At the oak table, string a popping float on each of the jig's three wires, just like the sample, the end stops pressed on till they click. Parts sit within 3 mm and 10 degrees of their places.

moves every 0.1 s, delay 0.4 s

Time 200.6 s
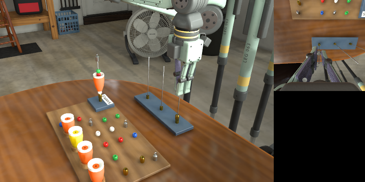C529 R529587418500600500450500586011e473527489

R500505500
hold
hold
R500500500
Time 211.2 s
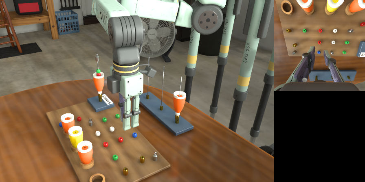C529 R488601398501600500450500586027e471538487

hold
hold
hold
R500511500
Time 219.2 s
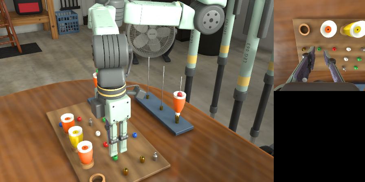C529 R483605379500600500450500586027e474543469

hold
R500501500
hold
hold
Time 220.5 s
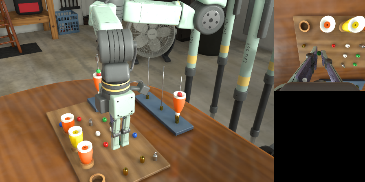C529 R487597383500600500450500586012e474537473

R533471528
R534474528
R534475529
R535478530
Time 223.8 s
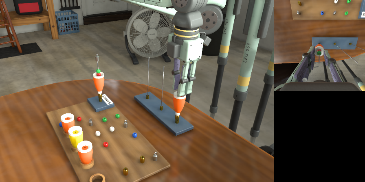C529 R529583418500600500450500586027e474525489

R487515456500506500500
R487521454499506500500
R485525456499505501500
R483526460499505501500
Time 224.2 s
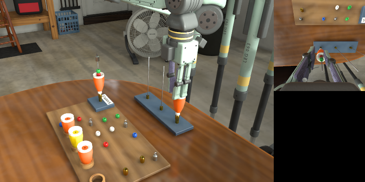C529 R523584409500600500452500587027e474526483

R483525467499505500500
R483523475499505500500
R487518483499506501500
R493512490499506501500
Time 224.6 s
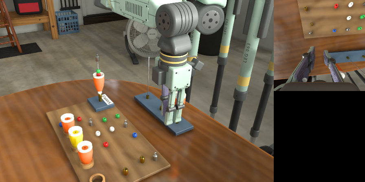C529 R516593389500600501459499591027e476532468

R497506495
hold
hold
hold
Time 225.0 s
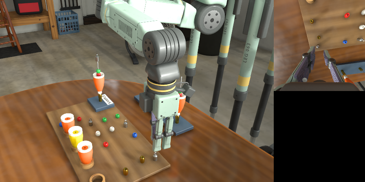C529 R510602380500600501467499594027e477536463

hold
R500512500
R500523500500500500497
R500522500
R500514500
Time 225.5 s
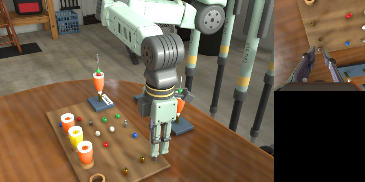C529 R510603379500600500469500595027e477536463

R500506500
hold
hold
R500500500500500500476
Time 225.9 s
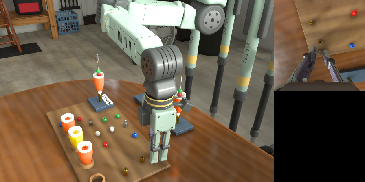C529 R510611379500600501469499595024e477541462

hold
hold
hold
hold
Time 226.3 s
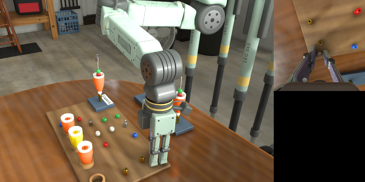C529 R510612379500600500469500595024e477541462

hold
hold
hold
hold
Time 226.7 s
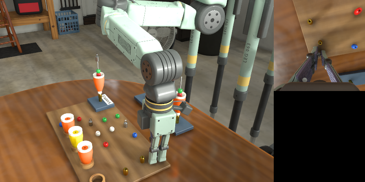C529 R510612379500600500469500595009e477541462

hold
R500490500
R501479502500499500500
R502472504500493500500
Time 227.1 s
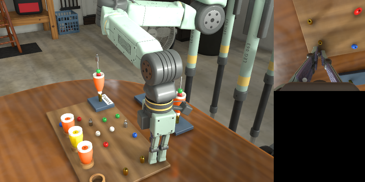C529 R510612379500600500469500595008e477541462

R503471507500486500500
R504471509500482500500
R505473511500482500500
R507473513501482500500
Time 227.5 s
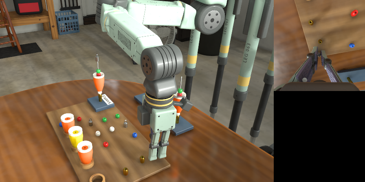C529 R510606380500600500467500594008e477537464

R507474514501482500500
R508475516501482500500
R508477517501482500500
R509477518500482500500
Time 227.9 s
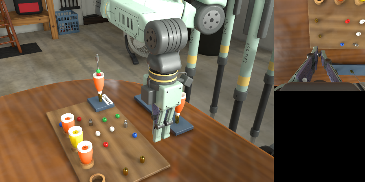C529 R512594384500600499443500582008e476532468

R510478519500482500500
R510480520501482500500
R510481521501482500500
R510481522501482500500
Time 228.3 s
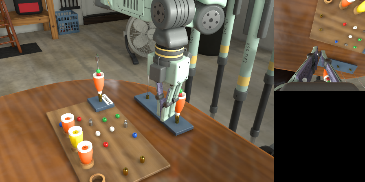C529 R515583391500600500423500563008e476528473

R511481522501482500500
R511483523501482500500
R511485524501482499500
R512488525501482499500
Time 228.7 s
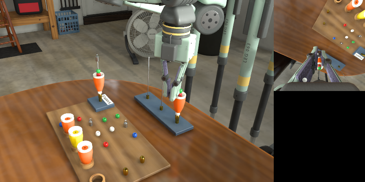C529 R520573400499600499408500540008e475525478

R512492524501482500500
R509497518501483500500
R505501511501484500500
R503503505501489500500
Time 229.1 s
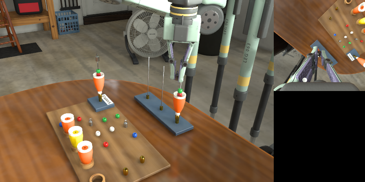C529 R525566410500600499401500513008e474526483

hold
hold
hold
R500507500e501491508
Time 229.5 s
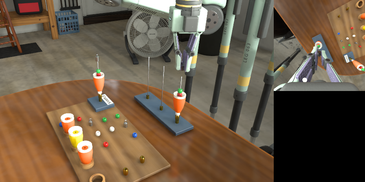C529 R528565417500600500401500488008e473528484

R500514500e502487512
R500513500e501493508
R499510500
R499509500
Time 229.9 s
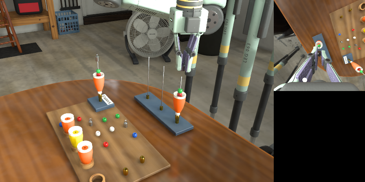C529 R529566417500600500401500486008e474527485

R500510500
R500509500
R500509500
R500509500
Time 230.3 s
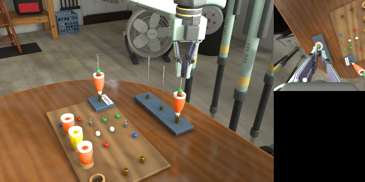C529 R528571417500600500401500487008e474526487

hold
R500505500
R500501500
R500500500
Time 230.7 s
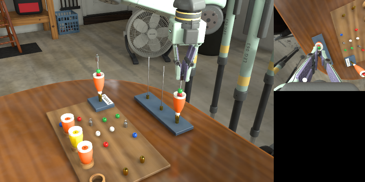C529 R529573418500600500401499487008e473526487

R500499500
hold
hold
R500499500500500500518
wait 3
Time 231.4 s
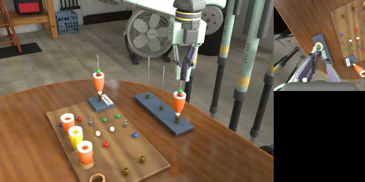C529 R529573418500600500401500487008e474526487

hold
hold
hold
hold
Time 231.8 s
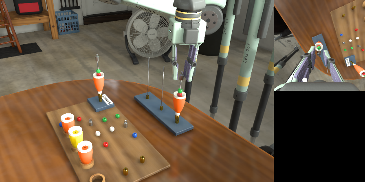C529 R528572418500600500401500487026e474526487

R500491495
R500484488500501500500
R499488477500507500500
R497498469500514500500
R494506465500517500500
R492512466499517500500
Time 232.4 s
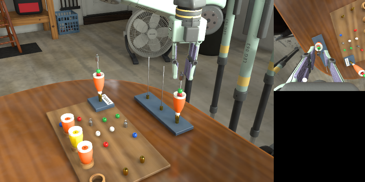C529 R528569415500600500401500487026e474524485

R489516467499517500500
R486518469499517500500
R484519472499517500500
R482520474499517500500
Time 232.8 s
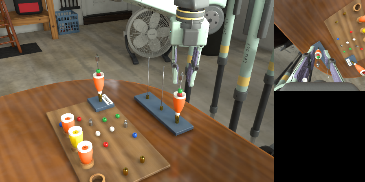C529 R526570401500600501401500510026e477522475

R480521475499518500500e502504489
R479521477499517501500
R478521478499517501500
R476522479499517500500
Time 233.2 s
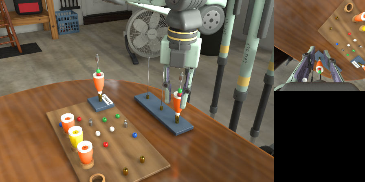C529 R519579388500600501407500536026e478525468

R475521482499517500500
R474521483499517500500
R474521484499517500500
R472522485500518501500
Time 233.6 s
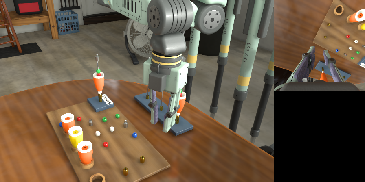C529 R510588378500600501419500559026e479528463

R474520486500517501500
R477519486499516500500
R484514490499510500500
R491508494
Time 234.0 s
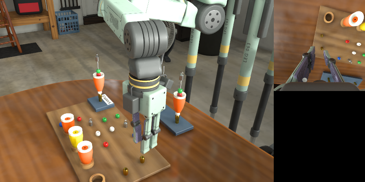C529 R498597371500600501437500578026e480533459

R497504497
R499501499
hold
hold
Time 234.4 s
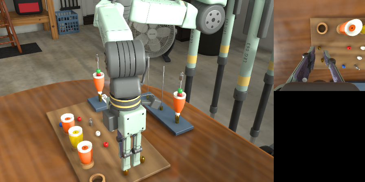C529 R491603367501600500450500586026e480537456

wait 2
R500511500
R500520500500500500497
R500519500
R500513500500500500482
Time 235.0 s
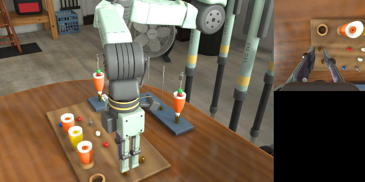C529 R490604367500600500449500586026e480537456

R500507500
R500503500
hold
hold
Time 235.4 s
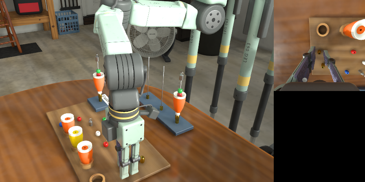C529 R490610367500600500449500586022e480540456

hold
R501490501
R502478504
R504467510
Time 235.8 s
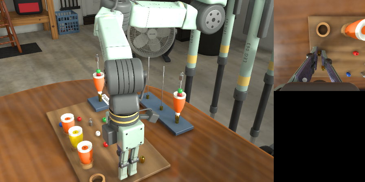C529 R490612367500600500450500586010e480541456

R506463517
R510461525
R512463532
R514466536
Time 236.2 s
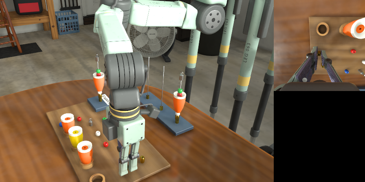C529 R491605368500600500450500586010e479536458

R515469539
R516471542
R517473543
R518476543e497493534
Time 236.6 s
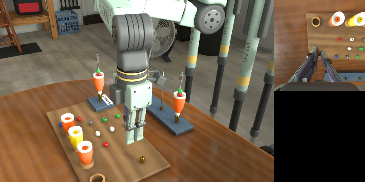C529 R496589380500600499449500586010e477526470

R518477545e496502533
R517480545e497502533
R517481546e501495536
R518483546e503494536
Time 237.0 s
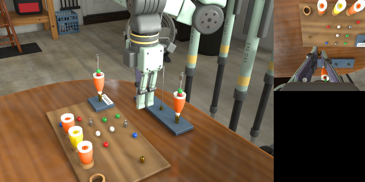C529 R503576398500600499449500586010e476520486

R518486547e504497536
R516491541e504499532
R513496533
R509500522
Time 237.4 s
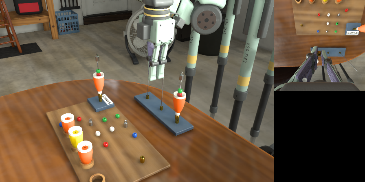C529 R511567417500600499449501586010e476519502

R505503513
R502502505
R501501501
hold
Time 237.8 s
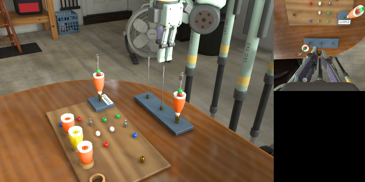C529 R517564434500600499449501586010e477519514

R500500500
hold
hold
hold
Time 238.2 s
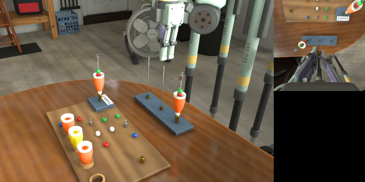C529 R518565436500600500449500586010e477520515

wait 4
R500507500
R500513500
R500514500
R500511500
R500512500
R500517500
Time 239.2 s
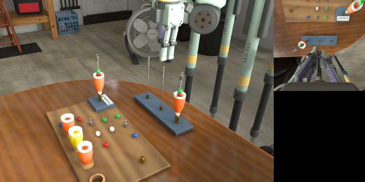C529 R518567436500600500449500586010e477521515

R500523500
R500527500
R500530501
R500531500
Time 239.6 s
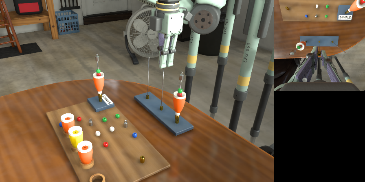C529 R518573436500600500449500586010e476524515

R500530500
R500528500
R500520501
R500511500500500501517e499501500
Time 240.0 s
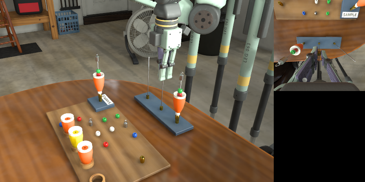C529 R518585436501600500449500586010e474529515

R500504500e500498500
R500502500500500500500e500499501
hold
hold
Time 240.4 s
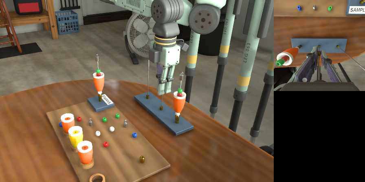C529 R518595436500600500449500586010e473533514

hold
R491498494
R481497488
R472497482
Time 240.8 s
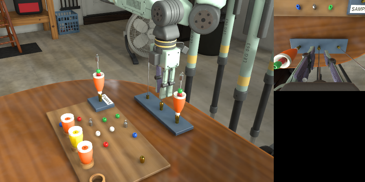C529 R518596436500600500449500586027e473533514

R465498477
R459501472
R457504470
R456507469
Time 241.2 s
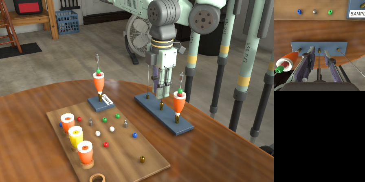C529 R512596433500600500449500586027e473533513

R457511469
R465514474
R474514481
R484511488
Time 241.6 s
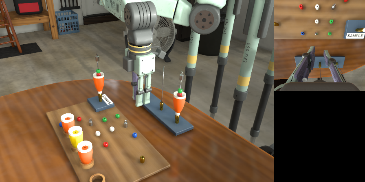C529 R494596420501600501449500586027e471536506

R491508493
hold
hold
hold
